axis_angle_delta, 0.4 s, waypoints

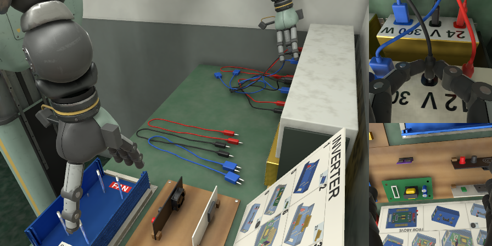R 473 -281 216, 0 0 -100, 0 100 0, 126, tips 0 -75 145, 23 74 147, 0 74 147, -23 74 147. L 666 542 155, 33 -8 -94, 6 100 -7, 7, tips 0 12 144, 23 -78 145, 0 -12 146, -23 -78 145. Base. Camera 759 -522 567, -38 73 -57, 91 42 -7

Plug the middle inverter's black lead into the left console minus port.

right position: 0.0 0.0 0.0
left position: 1.7 -0.4 0.0; rotation: 0.29 -0.95 -0.08 0.2; gripper: 0.0; thumb: 0.0 -3.1 -2.0; index: 0.0 0.0 0.0; middle: 0.0 4.6 -3.6; ring: 0.0 0.0 0.0
base: 0.0 0.0 0.1
